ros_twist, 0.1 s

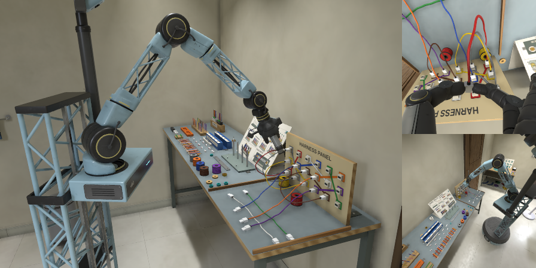R 758 349 226, 44 9 -89, -11 99 4, 12, tips 0 -19 156, 30 126 155, 0 16 159, -30 126 155. Base. Camera 555 -997 719, -12 95 -29, 99 11 -4

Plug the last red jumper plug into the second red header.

twist: {linear: {x: 0.063, y: 0.016, z: -0.022}, angular: {x: -0.01, y: -0.05, z: 0.80}}
gripper: {position: 0.000}
thumb: {thumb_x: 0.000, thumb_y: 0.000, thumb_z: 0.000}
index: {index_x: 0.000, index_y: 0.000, index_z: 0.000}
middle: {middle_x: 0.000, middle_y: 0.000, middle_z: 0.000}
ring: {ring_x: 0.000, ring_y: 0.000, ring_z: 0.000}
cmd_vel: {linear: {x: 0.000, y: 0.000}, angular: {z: 0.00}}
